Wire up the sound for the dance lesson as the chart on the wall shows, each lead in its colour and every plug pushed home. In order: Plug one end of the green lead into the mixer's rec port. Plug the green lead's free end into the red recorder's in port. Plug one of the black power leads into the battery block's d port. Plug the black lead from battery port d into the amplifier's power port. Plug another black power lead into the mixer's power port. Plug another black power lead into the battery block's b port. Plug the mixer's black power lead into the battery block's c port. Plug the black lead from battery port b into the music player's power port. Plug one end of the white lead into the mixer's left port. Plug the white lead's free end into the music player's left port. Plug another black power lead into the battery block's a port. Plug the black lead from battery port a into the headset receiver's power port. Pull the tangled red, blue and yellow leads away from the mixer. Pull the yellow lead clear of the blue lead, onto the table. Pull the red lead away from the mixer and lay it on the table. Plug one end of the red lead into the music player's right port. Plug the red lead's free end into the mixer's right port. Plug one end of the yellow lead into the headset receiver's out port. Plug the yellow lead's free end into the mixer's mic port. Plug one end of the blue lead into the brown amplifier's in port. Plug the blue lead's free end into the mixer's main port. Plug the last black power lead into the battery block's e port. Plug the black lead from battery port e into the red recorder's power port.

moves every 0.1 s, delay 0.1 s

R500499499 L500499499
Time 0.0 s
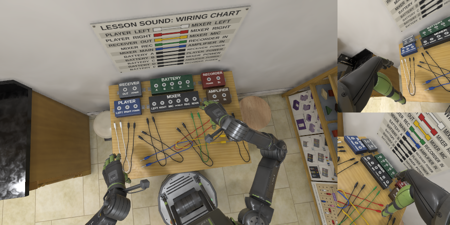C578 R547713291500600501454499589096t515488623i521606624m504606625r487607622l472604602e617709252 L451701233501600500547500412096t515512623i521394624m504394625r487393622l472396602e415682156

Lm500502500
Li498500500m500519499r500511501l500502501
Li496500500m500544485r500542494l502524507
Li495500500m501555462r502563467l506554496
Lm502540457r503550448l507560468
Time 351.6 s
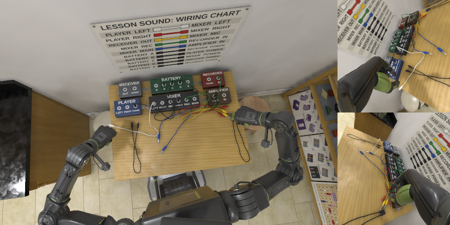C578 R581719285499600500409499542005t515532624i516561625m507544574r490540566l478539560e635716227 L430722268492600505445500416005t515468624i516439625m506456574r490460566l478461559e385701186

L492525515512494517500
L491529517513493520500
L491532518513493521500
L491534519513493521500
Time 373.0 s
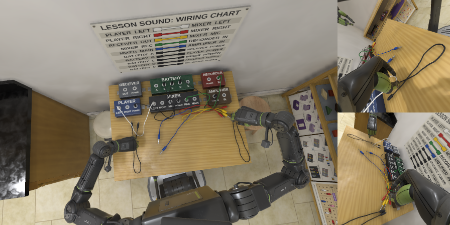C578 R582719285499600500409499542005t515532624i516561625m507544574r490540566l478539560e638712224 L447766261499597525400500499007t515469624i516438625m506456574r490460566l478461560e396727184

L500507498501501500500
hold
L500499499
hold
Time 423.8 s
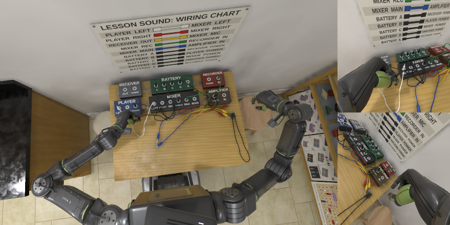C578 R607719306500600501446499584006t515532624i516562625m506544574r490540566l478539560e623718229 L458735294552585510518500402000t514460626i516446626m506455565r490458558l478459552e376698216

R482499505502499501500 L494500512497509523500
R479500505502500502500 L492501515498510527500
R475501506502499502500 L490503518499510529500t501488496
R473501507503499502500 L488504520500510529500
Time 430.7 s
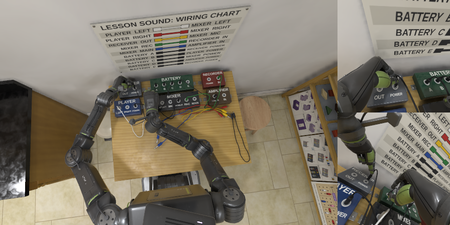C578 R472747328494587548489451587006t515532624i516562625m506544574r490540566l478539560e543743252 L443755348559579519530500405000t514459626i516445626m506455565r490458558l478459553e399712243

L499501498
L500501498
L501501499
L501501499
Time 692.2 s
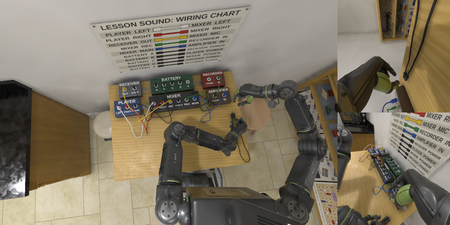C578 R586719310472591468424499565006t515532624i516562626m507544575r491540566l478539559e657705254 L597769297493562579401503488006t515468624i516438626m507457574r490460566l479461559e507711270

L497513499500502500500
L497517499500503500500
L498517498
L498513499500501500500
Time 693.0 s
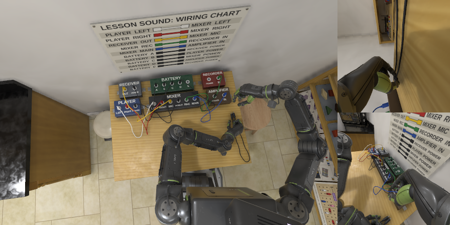C578 R586719310472591468424499565006t515532624i516562626m507544575r491540566l478539559e657705254 L597780297496562579400503493006t515468624i516438626m507457574r490460566l479461559e505718267

hold
L499501499
Lt501501501
hold
Lt502501501
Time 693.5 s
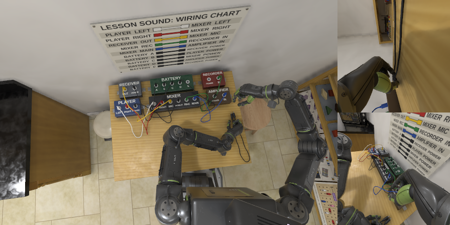C578 R586719310472591468424499565006t515532624i516562626m507544575r491540566l478539559e657705254 L597781297496562579400503493005t514468624i515438626m507457574r490460566l479461559e506718267

hold
Lt503501500
L498501499
L498502499t502495500i501506500
hold
Li501507500
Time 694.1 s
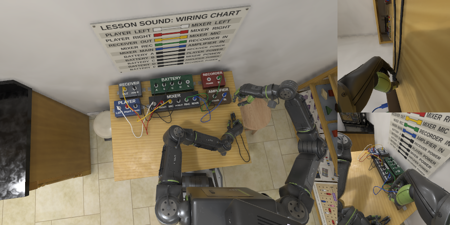C578 R586719310472591468424499565006t515532624i516562626m507544575r491540566l478539559e657705254 L597781297497561579400504493004t513467625i515439626m507457574r490460566l479461559e506719267

L498502500t501494500i501509499
Lt501494500i501510499
Lt501494500i502510498
Lt501493499i502511497
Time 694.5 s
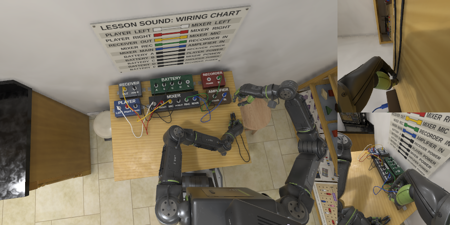C578 R586719310472591468424499565006t515532624i516562626m507544575r491540566l478539559e657705254 L597781297497561579400504493000t514461625i516443627m507457574r490460566l479461559e506719267

hold
Lt501495499i501506498
Lt502493498i502511497
Lt502488496i503516495m500500497r500500497l500500498
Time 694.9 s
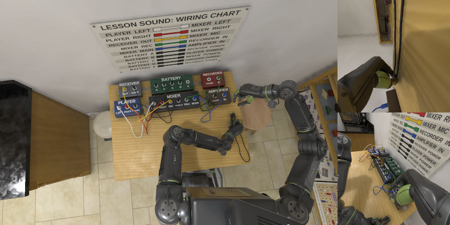C578 R586719310472591468424499565006t515532624i516562626m507544575r491540566l478539559e657705254 L597781297497561579400504493000t514460625i516445626m507457574r490460566l479461559e506719267

Lt502485494i503519493
Lt502485494m500500497r500500497l500500497
Lm500500497r500500497
Lm500500497l501499498
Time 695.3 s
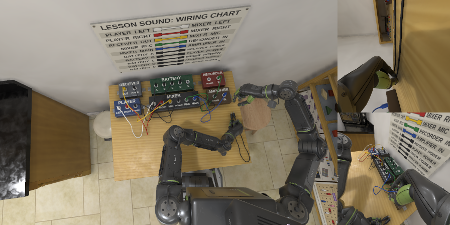C578 R586719310472591468424499565006t515532624i516562626m507544575r491540566l478539559e657705254 L597781297497561579400504493000t514459625i516445627m507457571r491460563l479460556e506719267

Lm500500497r500500497l501499498
Lm500500497l500499498
R499500498501499499500 L497501499t502484494i503520493m500500497r499500497l500500498
R501503497504497497500 L497498499m500500497l500500498
R502506496507494495500 L497497498r500499498l500500498e501494503
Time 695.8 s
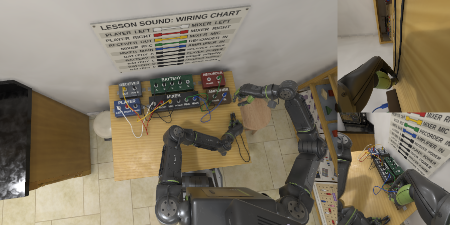C578 R586720310473591469424499565006t515532624i516562626m507544575r491540566l478539559e657705254 L597780298497561579400504493000t516460625i519445627m507457566r490460559l479459554e506718267

R504508495509492493500 L496498496t498484494i495517493m500499498l500499498
R505510494512491492500 L495493496
R506513492515489491500 L495484497501499501500i492513494m500499499r499499499l500499499
R506516491517487491500 L493475497502498501500t498485495i492511496
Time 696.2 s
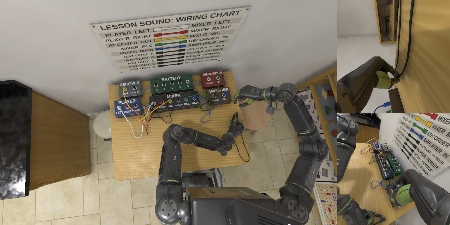C578 R588724309485597479417499556006t515532624i516562626m507544575r491540566l478539559e659706253 L596777297496562579400504493000t518460625i527451625m507456563r490459557l478459551e505716268

R508518490518487491500 L489470495502497501500t500490497i495508497r500499499e494484507
R509518490519486492500 L484466493504495501500t503492498i501508497r500499500l500500501e492483507
R509519490520486493500 L476463489506493501500t503491497i500509497m500500501e490484506
R509521490520486494500 L469463486507491502500t503489496i501510496e489487505
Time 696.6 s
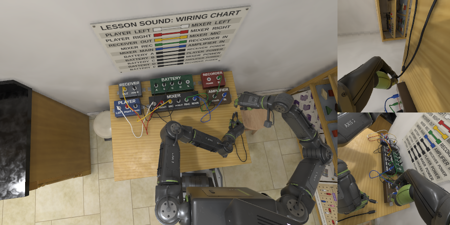C578 R593732306500600505407498537006t515532624i516562626m507544575r491540566l478539559e664708246 L592765295492559581401503488000t512460625i518449626m507455563r490458556l478458551e502710271

R509522489521486495500 L464466484508489503500t504486496i502512496e491491503
R510522490521486496500 L461471484509488503500t504485496i502514495m500500499l501500500e494495501
R511523490521487497500 L462476484509488504500t504484495i502515494r500499499e496497501
R511525490520487499500 L466482486508489504500t505483494i503517493l500500499e499500500
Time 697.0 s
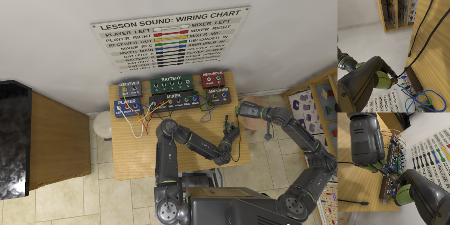C578 R598742303503593536401498516006t515532624i516562626m507544575r491540566l478539559e672711234 L576750289478549585403502474000t512459625i517449626m507455564r490458557l478458552e497705272

R511527491520486500500 L473488488506491503500t504482494e499504499
R510528492520487501500 L482493492504494502500e499508497
R510528492519488501500 L491497496502497502500t503481494i500516493e499507498
R509526493516490501500 Lt503483495i500514494
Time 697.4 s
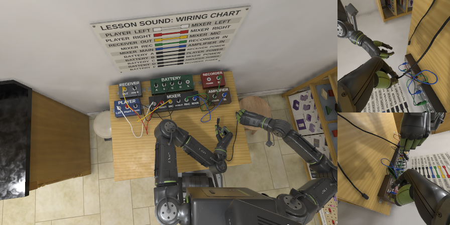C578 R602753301493578562400496494006t515532624i516562626m507544575r491540566l478539559e678712220 L565745284466540585407500463000t513459625i519451625m507455563r490457556l478458551e496707272

R507524495512492502500 L499499499t504488497i501510497
R505521497509494501500 L499499499t504491498i501509497m500500501r500500501l501500501
R503518498507496501500 Lt504491497r500501501
R502515498505498500500 Lm500500502l501501501
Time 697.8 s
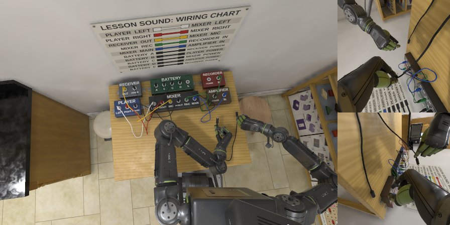C578 R605763299483565574402496481006t515532624i516562626m507544575r491540566l478539559e680714213 L564744284465539585408499462000t512458625i517449626m507455563r490457556l478458551e496707272

R501511498503499500500 Lr500501501
R499507498501499500500 Li502509497
Ll500500501
R499500499
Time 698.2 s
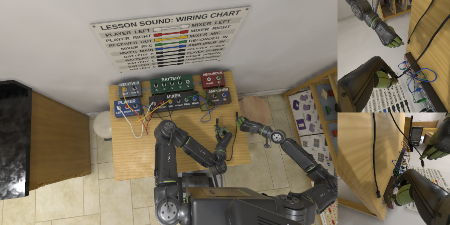C578 R606769299480561576403496478006t515532624i516562626m507544575r491540566l478539559e678718210 L564744283465539585408499462000t511459625i517450625m507455565r490458557l479459552e496707272

hold
hold
hold
hold
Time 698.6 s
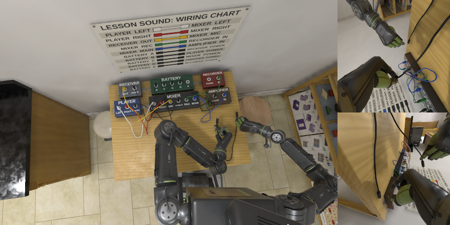C578 R606769299480562576403496478006t515532624i516562626m507544575r491540566l478539559e678718210 L564745284465539585408499462000t512459625i518450625m507455565r490458558l478459553e496707272

R498498500
hold
hold
hold
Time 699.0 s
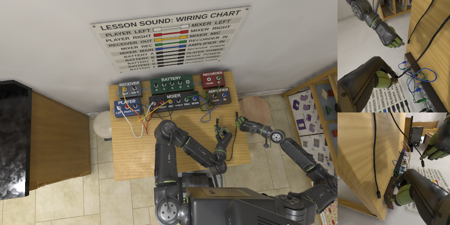C578 R606769299480562576403496478006t515532624i516562626m507544575r491540566l478539559e678718211 L564745284465539585408499462000t512459625i518450625m507455565r490458558l478459553e496707272

hold
hold
hold
hold
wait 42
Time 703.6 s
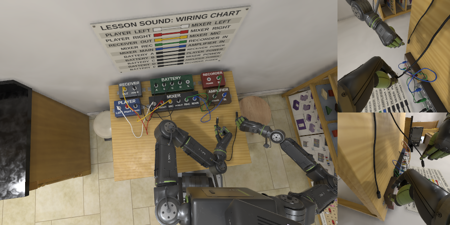C578 R606769299480562576403496478006t515532624i516562626m507544575r491540566l478539559e678718211 L564745284465539585408499462000t512459625i518450625m507455565r490458558l478459553e496707272

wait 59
R502504499500504500500
R504510499500509500500
R504516498500511500500
R502518498500510500500e500499503
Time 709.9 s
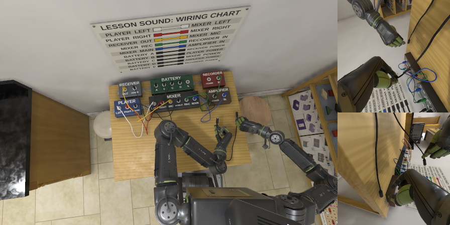C578 R607771299485562577401496484006t515532624i516562626m507544575r491540566l478539559e678718210 L564745284465539585408499462000t512459625i518450625m507455565r490458558l478459553e496707272

R500516499500506500500
R499511499
R498508498
R499505499
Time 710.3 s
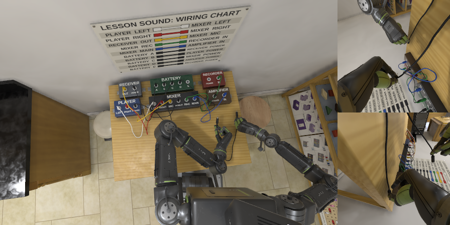C578 R608779299493562578400496494006t515532624i516562626m507544575r491540566l478539559e678719211 L564745284465539585408499462000t512459625i518450625m507455565r490458558l478459553e496707272

R499504499
R499502499
R499501499
hold
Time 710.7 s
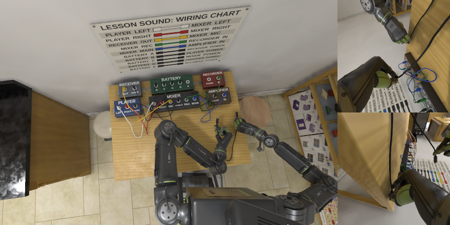C578 R608781299493562579400496494005t514532624i516562626m507544575r491540566l478539559e677721210 L564744283465539585408500462000t512459625i518450625m507455565r490458558l478459553e496707272

Rt502499501
hold
Rt503499501
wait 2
R499501500t502505500i500495500
hold
R498501499t502506500i501494500
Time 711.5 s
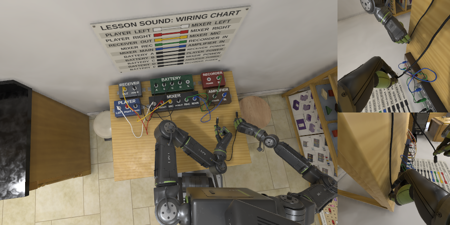C578 R608781299493561579400496494004t513533625i515561626m507544575r491540566l478539559e677721210 L564744283465539585408500462000t512459625i518450625m507455565r490458558l478459553e496707272

Rt502506500i501493500
Rt501506500i501492499
Rt501506500i501491498
Rt501507499i501491497 L499499499
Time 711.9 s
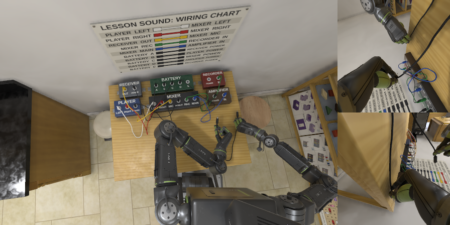C578 R608781299493561579400496494000t514539625i516557627m507544575r491540566l478539559e677721210 L564744284465539585408500462000t512459625i518450625m507455565r490458558l478459553e496707272

Rt501507499
Rt501504499i501493498
Rt502507497i502488496m500500498r500500499l501500499
Rt502512495i503483494m500500497r500500497l501500497
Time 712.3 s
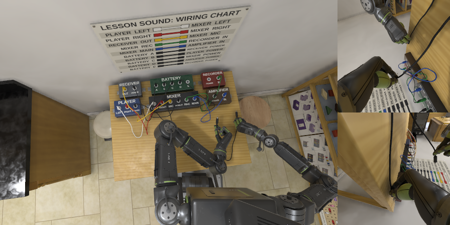C578 R608781299493561579400496494000t514543625i516557627m507544575r491540566l478539559e677721210 L564744283465539585408500462000t512459625i518450625m507455565r490458558l478459553e496707272

Rt502514494i503481493m500500497
Rm500500497r500500497l501500497
Rm500500497r500500497
Ri503483494m500500497l500500498
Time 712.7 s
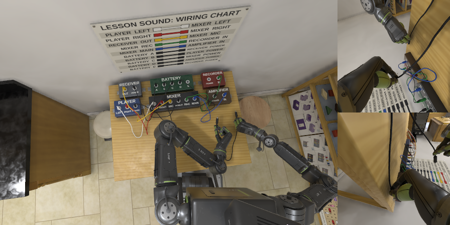C578 R608781299493561579400496494000t514542624i516555626m507544571r491540563l479539556e677721210 L564744283465539585408500462000t512459625i518450625m507455565r490458558l478459553e496707272

Rt502514495m500500497r499500497l500500498
Rm500500497l500500498
Rm500500497r500501497l500501498
Rt502515494i503483493m500500497r500501498l500501498
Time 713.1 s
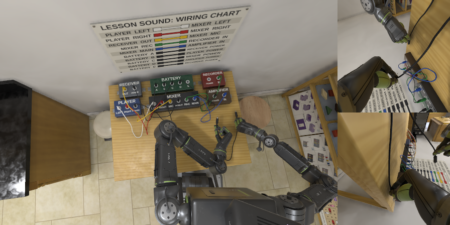C578 R608781299493561579400496494000t514542625i516554626m507544567r490540559l479539553e677721210 L564744283465539585408500462000t512459625i518450625m507455565r490458558l478459553e496707272

R501499498t502516494m500500497
R501497498m500501498r500501499l500501499
R499494499m500501498
R498490500t502512496i502487496r500501499l500501499
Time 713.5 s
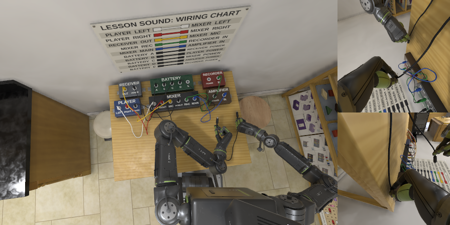C578 R608780299493562578400496494000t514541625i516553626m507545563r490541557l478541552e677721210 L564745284465539585408499462000t512459625i518450625m507455565r490458558l478459553e496707272

R499488499t502508497i502491497r499502499
R499488499m500500501r499502500
R498487499m500500502r500501501l500500501
R498489499
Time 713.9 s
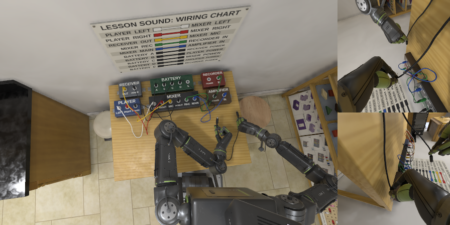C578 R608776299493562578400496494000t515540625i517553626m507545563r490543556l478542551e679718211 L564744283465539585408500462000t512459625i518450625m507455565r490458558l478459553e496707272

hold
Rm500499501
R499498499
Rr500499501
Rl501499501
hold
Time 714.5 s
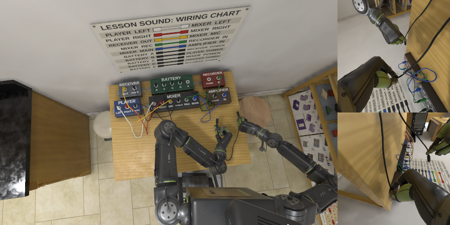C578 R608774299493562578400496494000t515540625i517553626m507544565r490542558l478541552e679716211 L564744284465539585408499462000t512459625i518450625m507455565r490458558l478459553e496707272

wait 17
L500500499
L503503497499501499500
L506508495497502498500
L506514495495502497500
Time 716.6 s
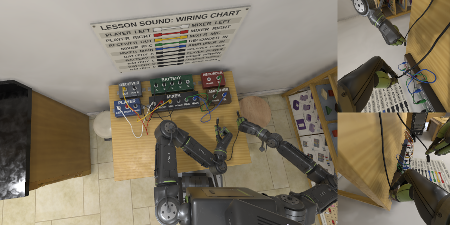C578 R608774299493562578400496494000t515540625i517553626m507544565r490542558l479541553e679716211 L565746283466541585407500463000t512459625i518450625m507455565r490458558l478459553e496708272

L505518496495502497500
L503520498496503498500e493514494
L501521498496503498500e488519491
L499521499496502497500
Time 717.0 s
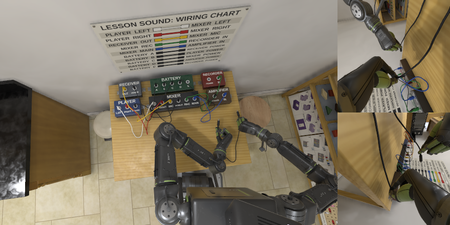C578 R608774299493562578400496494000t515540625i517553626m507544565r490542558l479541553e679716211 L568755282470547583406501466000t512459625i518450625m507455565r490458558l478459553e495713270

L499521499495502497500
L498521499495503498500
L499521499496503498500
L499522500496503498500
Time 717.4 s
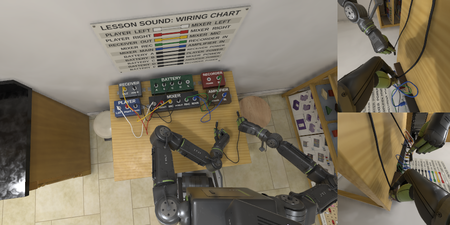C578 R608774299493562578400496494000t515540625i517553626m507544565r490542558l479541553e679716211 L568765282475554580405501469000t512459625i518450625m507455565r490458558l478459553e490718267

L499521499495503497500e493504497
L498521499495502497500e494504497
L498520499496502498500e495505496
L499516499e497506496
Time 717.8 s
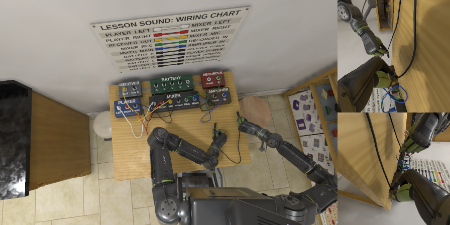C578 R608774299493562578400496494000t515540625i517553626m507544565r490542558l479541553e679716211 L568775282479560577404503472000t512459625i518450625m507455565r490458558l478459553e487721265

L499511499e500504498
L499508499
L500506499500500499500
L500504499
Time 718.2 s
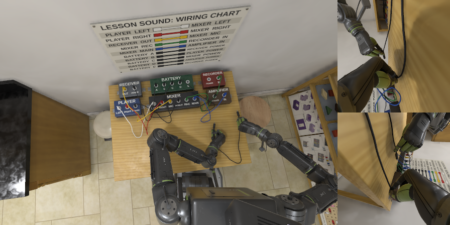C578 R608774299493562578400496494000t515540625i517553626m507544565r490542558l479541553e679716211 L568780282481561577404503473000t512459625i518450625m507455565r490458558l478459553e486723264

L499502499
Lt504489497i501510496
Lt504488497i501511496l500500499
Lt504486496i501513495m500500499r500499499
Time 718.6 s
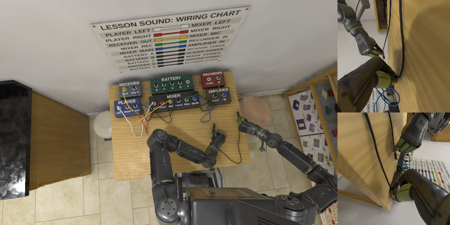C578 R608774299493562578400496494000t515540625i517553626m507544565r490542558l479541553e679716211 L568781282481561577404504473000t512458625i517450625m507455565r490458558l478459553e486724263

Lt504488497i501511496
Lt505490497i502510496m500501500l501500500
Li502509497m500500501r500500501l501500501
Lt504496498i500503498m500501504r500501502l501501502
